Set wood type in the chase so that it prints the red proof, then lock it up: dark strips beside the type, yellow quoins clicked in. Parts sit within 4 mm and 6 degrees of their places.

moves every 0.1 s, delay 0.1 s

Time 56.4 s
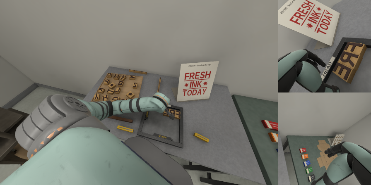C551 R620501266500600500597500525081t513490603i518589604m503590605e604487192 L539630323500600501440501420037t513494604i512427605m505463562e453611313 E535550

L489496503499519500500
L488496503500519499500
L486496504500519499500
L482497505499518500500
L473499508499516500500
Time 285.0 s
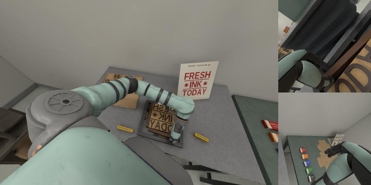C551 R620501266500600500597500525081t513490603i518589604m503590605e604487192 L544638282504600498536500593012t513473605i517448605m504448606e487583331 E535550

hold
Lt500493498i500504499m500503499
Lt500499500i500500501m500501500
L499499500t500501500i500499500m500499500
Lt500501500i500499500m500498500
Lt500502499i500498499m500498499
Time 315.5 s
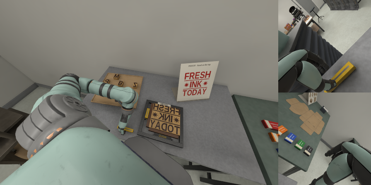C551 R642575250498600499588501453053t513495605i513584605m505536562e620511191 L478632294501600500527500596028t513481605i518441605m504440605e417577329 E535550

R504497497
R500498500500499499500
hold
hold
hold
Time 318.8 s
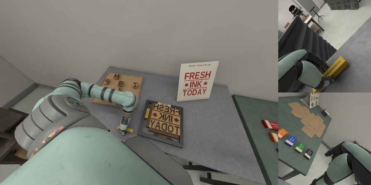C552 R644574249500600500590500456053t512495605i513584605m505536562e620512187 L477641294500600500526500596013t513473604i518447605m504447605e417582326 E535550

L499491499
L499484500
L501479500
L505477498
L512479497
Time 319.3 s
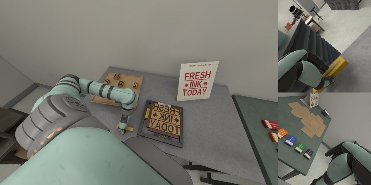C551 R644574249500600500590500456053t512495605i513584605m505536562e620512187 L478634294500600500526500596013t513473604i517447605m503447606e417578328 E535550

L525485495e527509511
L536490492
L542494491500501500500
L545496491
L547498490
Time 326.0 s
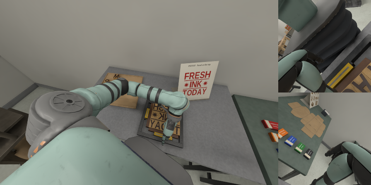C551 R644575249500600500590500456053t512495605i513584605m505536562e620512187 L532629284500600500531500595061t512510603i513411604m505464563e476588332 E535550

L495499506500493500500t500491497i500506501
L493499509500488500500t500494495i500507498
L491500512500484499500t500496494i500506496
L491500513501483499500t500495494i500505494
L491500514501482500500t500494493i500504494
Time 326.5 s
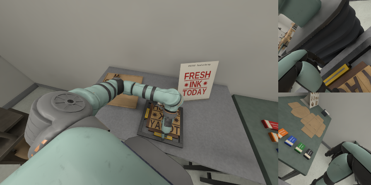C551 R644575249500600500590500456053t512495605i513584605m505536562e620512187 L530629287500600500514500599043t513498599i513422603m505463562e467589334 E535550

L491500514500481500500t500494494i500504494
L491500514500482500500t500495496i500504494e473505498
L491500513500482500500t500496498i500504494
L491500513500482500500t500496499i500504496
L490500513500482500500t501495499i501505498
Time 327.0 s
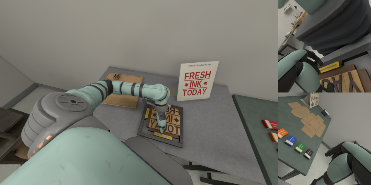C552 R644574249500600500590500456053t512495605i513584605m505536562e620512187 L525630295500600501478499598030t513489591i513429593m505463562e453591333 E535550

L490500514500482500500t501495500i501504500
L491501514500482500500i501505500
L491502513500482500500t500498500i500505500
L491502513500482500500i500505500
L491503514500481500500t500499500i500505500
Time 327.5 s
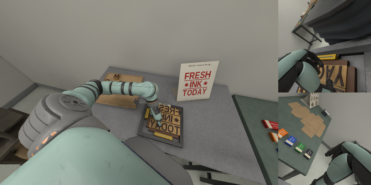C552 R644574249500600500590500456053t512495605i513584605m505536562e620512187 L521631303499600500446499584021t514483591i514436592m505463562e439590331 E535550

L491503514500481500500t500504500i501505500e478503489
L491503513500482500500i501505500
L491503513501482500500i501505500
L491503513501482500500i500505500
L492503513500482499500i500505500
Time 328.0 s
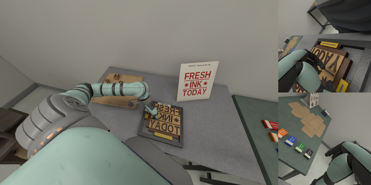C551 R644575249500600500590500456053t512495605i513584605m505536562e620512187 L517633311499600500420499560020t514486591i515444592m505463562e427591327 E535550

L492503513500482500500i501505500
L492503513501483500500i501505500
L493502510501487500500i501505500
L495501506500491500500i500505500
L497500503500495500500i500505500
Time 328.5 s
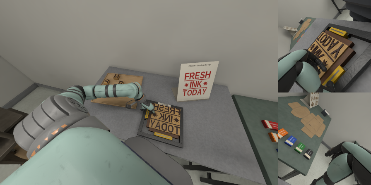C551 R644574249500600500590500456053t512495605i513584605m505536562e620512187 L513635318499600500405499532017t514487591i516451592m505463562e419590322 E535550

Li500505500
Lt500496500i500502499
Lt500498500i500502499
Lt500495500
Lt500495500
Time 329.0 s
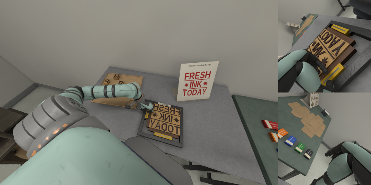C551 R644575249500600500590500456053t512495605i513584605m505536562e620512187 L512636319499600500404499528012t513485591i516456592m505464562e418590321 E535550

Lt501495500i500501500
L500498498t501495500
Lt501495500
Lt500495500
Lt500495500
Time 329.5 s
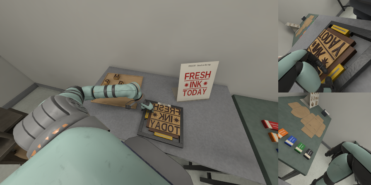C551 R644575249500600500590500456053t512495605i513584605m505536562e620512187 L512636319499600500404499528004t514477591i516458591m505464562e418590321 E535550

Lt500495500
Lt500494499
Lt500494499
L499500500t500495500
L500504500t500495500
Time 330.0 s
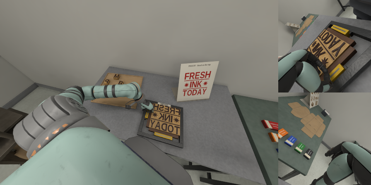C551 R644575249500600500590500456053t512495605i513584605m505536562e620512187 L512636319499600500404499528000t514469590i516458591m505464562e418590321 E535550

L500509500500500499500t500495500
L499509500t500499499i500502499
L499508499t501498498i501503498m500500498
L500507499m500500497
L500506499
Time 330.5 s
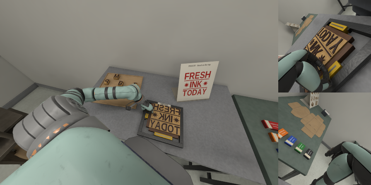C551 R644575249500600500590500456053t512495605i513584605m505536562e620512187 L512640319500600500404500528000t514466591i516457592m505463562e418593320 E535550

L499507499t500497499i500504499m500500498
L498509500t501493497i501507497m500500498
L498511500t502491496i502508496m500500497
L498512500
L498512500m500500497
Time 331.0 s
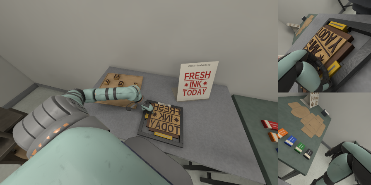C551 R644575249500600500590500456053t512495605i513584605m505536562e620513188 L513641320501600500404501528000t514467589i516459589m505463558e419593320 E535550

hold
L498509500m500500498e500507494
L498505500m500499498
L498502500
L498500500
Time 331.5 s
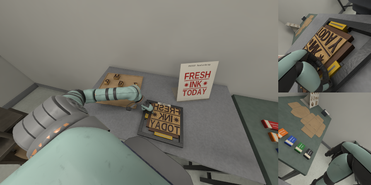C551 R644575249500600500590500456053t512495605i513584605m505536562e620512188 L513641319500600500404501528000t514467589i516459590m505463554e419594319 E535550

L498499500
Lm500500499
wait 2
Lt502491496
Lt501496498i501502498m500500502
Lt500506500i499491500m500501506
Lt500513501i498483501m500500506
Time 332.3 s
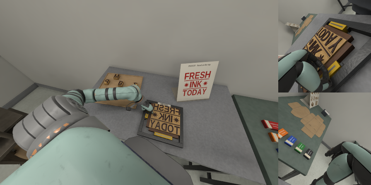C551 R644575249500600500590500456053t512495605i513584605m505536562e620512187 L513641319500600500404500528000t514466590i516458591m505462553e419594319 E535550

Lt500514502m500501507
Lt500513502i498487501m500500505
Lt500508501i499494501
Lt500502500i500499500
Li500501500
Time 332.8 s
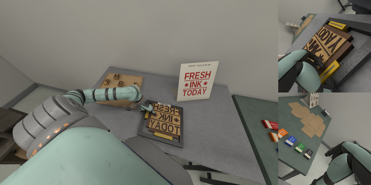C551 R644574249500600500590500456053t512495605i513584605m505536562e620512187 L512641319500600500404500528018t514482591i514440591m505463562e419594319 E535550

L499500499
L499501499
Lt500499500
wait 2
Lt500495499i500505500
hold
Lt500496500
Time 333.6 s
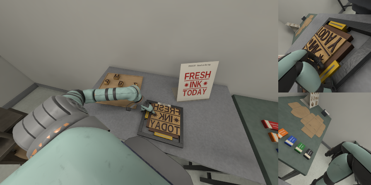C551 R644575249500600500590500456053t512495605i513584605m505536562e620512187 L513641319501600500404501528013t514479591i514442591m505463562e419594319 E535550

Li500505500
Lt500499500
Lt500498500i500505500
Lt501497500i501505500
Li501505500
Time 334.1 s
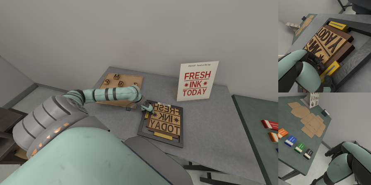C551 R644575249500600500590500456053t512495605i513584605m505536562e620512187 L512641319500600500404500528007t514475591i515447592m505463562e418594319 E535550

Lt500501499i500501499
Lt500499499i501503498m500500499
Li501504498m500500497
Lt500497499
Lm500500497
Lm500500497
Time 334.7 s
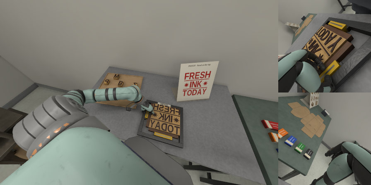C551 R644575249500600500590500456053t512495605i513584605m505536562e620512187 L512641319500600500404500528007t515474590i515448592m505463560e418594319 E535550

hold
L499498500i500505498
L499497500
L499496500m500500499
Lt500497498i501506497
Lt500495498i501507497m500500498
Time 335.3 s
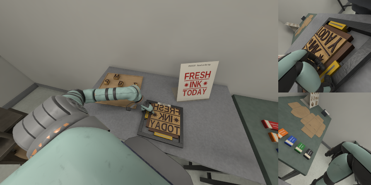C551 R644575249500600500590500456053t512495605i513584605m505536562e620512187 L512641319500600500404500528006t514474590i515448592m505463557e419594319 E535550

Lt501494498m500500498
Li502508496m500500498
Lt500497499i501504498m500500499
Lt500500499i500500499m500500501
L499498499t499501500i499499500
Lt499502500i499498500
Lt500503500i500497500
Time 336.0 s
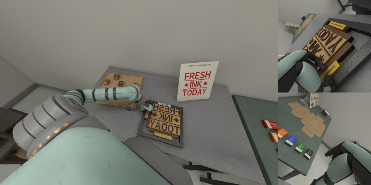C551 R644575249500600500590500456053t512495605i513584605m505536562e620512187 L512641319500600500404500528007t514474590i515447592m505463555e419594319 E535550

Lt499507500i499493499m500500503
Lt500505500m500500505
Lm500500505
Li500499500m500500504
hold
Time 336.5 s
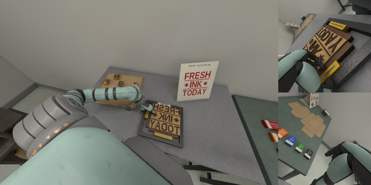C551 R644575249500600500590500456053t512495605i513584605m505536562e620512187 L512641319500600500404500528016t514480590i514440591m505463560e419593319 E535550

L499497499
L499493499
L500489499500501500500
L501486497500504500500
L503487493500508500500
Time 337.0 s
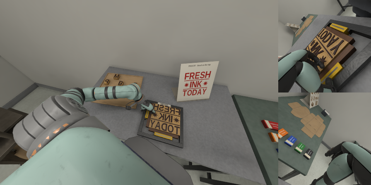C551 R644574249500600500590500456053t512495605i513584605m505536562e620512187 L513638319500600500404500529016t514480590i514440591m505463562e419592320 E535550

L505490489500512500500
L506494487500515500500
L507497486500517500500
L508497485500518500500
L508497485500518500500
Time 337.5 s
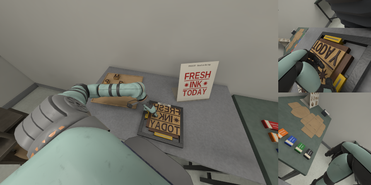C551 R644575249500600500590500456053t512495605i513584605m505536562e620512187 L516634313500600500416500554016t514480590i514440591m505463562e424590325 E535550

L507498486500518500500
L507498486500518500500e519505505
L507497485499518500500
L507497485499518500500
L507498485500518500500
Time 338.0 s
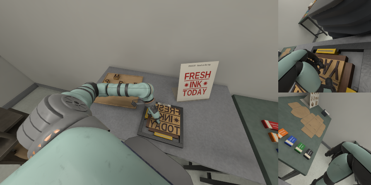C551 R644575249500600500590500456053t512495605i513584605m505536562e620512187 L520633305500600500439500579016t514480590i514440591m505463562e435592329 E535550

L508499486500517500500
L507500486500517500500
L507500485500518500500
L507500485500518500500
L507500486500517500500
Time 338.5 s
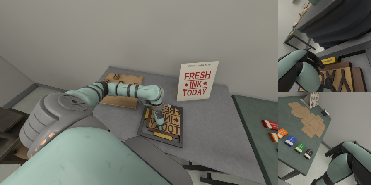C551 R644575249500600500590500456053t512495605i513584605m505536562e620512187 L525634297500600500470500595016t514480590i514440591m505463562e448592332 E535550

L507501486500517500500
L507501485500518499500
L507501485500518499500
L507501486500518500500
L507500487500517500500
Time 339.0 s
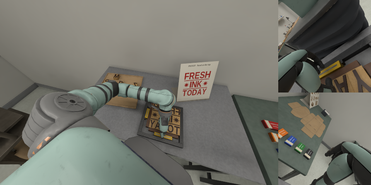C551 R644575249500600500590500456053t512495605i513584605m505536562e620512187 L529635289501600500504500600016t514480590i514440591m505463562e462592332 E535550

L506500487500516500500e524501495
L504500489500513500500
L503500493500508500500
L501499496500504500500
L499499498500502500500
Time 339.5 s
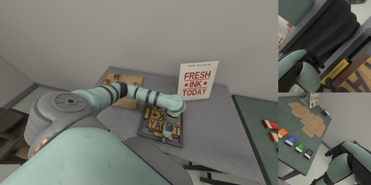C551 R644575249500600500590500456053t512495605i513584605m505536562e620512187 L532636284500600500527500596016t514480590i514440591m505463562e473592330 E535550

hold
hold
L499498500
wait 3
L498499501
hold
hold
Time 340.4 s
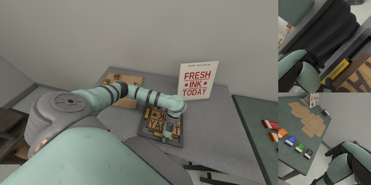C551 R644575249500600500590500456053t512495605i513584605m505536562e620512187 L532636284500600500528500596016t514480590i514440591m505463562e474592330 E535550

hold
Lt500495500i500505500
L499498499
Li500505500
Li501505500
Li500505500
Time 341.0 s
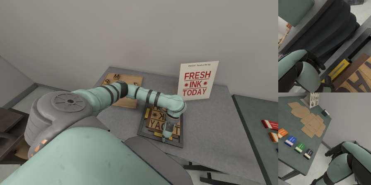C551 R644575249500600500590500456053t512495605i513584605m505536562e620512187 L532636284500600500528500596009t514476590i515446592m505463562e474592330 E535550

Lt500498500i500505500
Lt501497500i501505500
Li501505500
Lt500497500i500505500
Lt500497500i500505500
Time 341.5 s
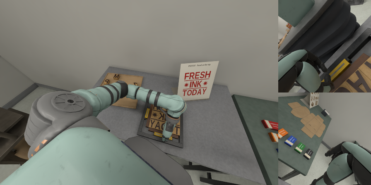C551 R644575249500600500590500456053t512495605i513584605m505536562e620512187 L532636284500600500528500596002t515473590i516453592m505463562e474592330 E535550

Lt500496500
Lt500496500
L498502500t500496500
L498506499t500496500
L498508498t500495500
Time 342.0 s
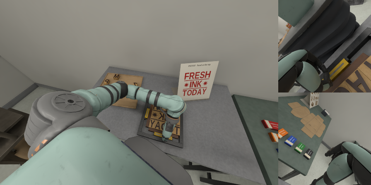C551 R644575249500600500590500456053t512495605i513584605m505536562e620512187 L532636284500600500528500596000t515468591i516457592m505463562e474592330 E535550

L498508499t500500499i500501499
L499507500t500498498i501504498m500500499
L499506500i501504498m500500498
L499506500m500500497
L498508501501500499500t501496499i501503499
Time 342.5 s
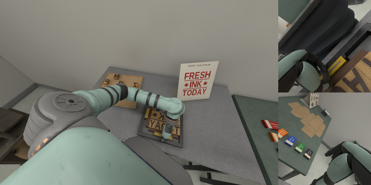C551 R644575249500600500590500456053t512495605i513584605m505536562e620512187 L532641283500600500528501596000t515467590i516458591m506463561e474595328 E535550

L498509501t501493497i501506497m500500497
L498511502t501491496i501508496
L498511502m500500497
L498511502
L498510502m500500498
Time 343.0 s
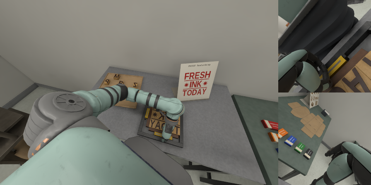C551 R644575249500600500590500456053t512495605i513584605m505536562e620512188 L533641283500600500528500596000t515467589i517458589m506463557e474595329 E535550

L498506502m500500498
L498503502m500500498
L498500502
L498499502m500499498
L498499501
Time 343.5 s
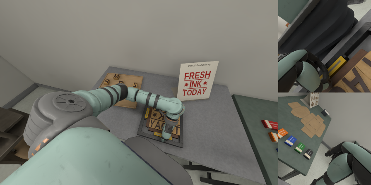C551 R644575249500600500590500456053t512495605i513584605m505536562e620512187 L532641283500600500528500596000t514466590i516458590m506463554e473595329 E535550

hold
L498499500500500500500
hold
L499500500
hold
hold
hold
L499499500
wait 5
L499500500t501493496i501506496m500500499
Lt500498499i500501499m500499499
Lt500497499i500503499m500500501
Lt501493497i501506497m500501503
Lt502491495i502508495m500501502
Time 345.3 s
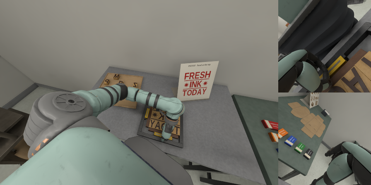C551 R644575249500600500590500456053t512495605i513584605m505536562e620512187 L532641283500600500528500596000t514466590i516458591m506462552e473594329 E535550

hold
Lt501497497i501502497m500500502
Lt500506501i499491500m500502504
Lt500514501i498483501m500500504
Li497484502m500500505
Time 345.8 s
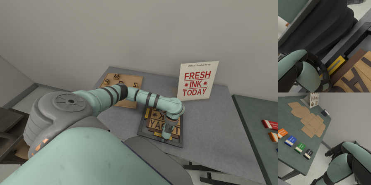C551 R644575249500600500590500456053t512495605i513584605m505536562e620512187 L532641283500600500528500596000t515467589i516457590m506463556e473594328 E535550

Lt500513501i498487501m500500505
L498500500t499508500i499495500
Lt500504500i500499500
Li500501500
L499500501t500501501
L499501501
